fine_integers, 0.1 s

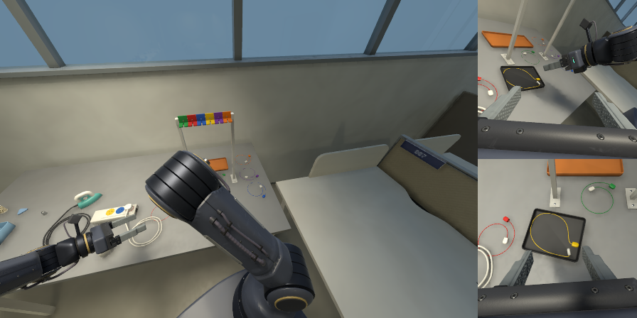R 533 -135 164, 55 -16 -82, -27 -96 0, 75. L 486 97 253, 15 -94 -32, -86 -29 42, 110. Camera 42 -47 814, 61 -43 -66, -57 -82 0
53342,-13460,16351,28897,-4003,9117,7496,48585,9694,25342,17708,-9088,8530,11000

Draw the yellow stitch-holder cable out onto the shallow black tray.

done
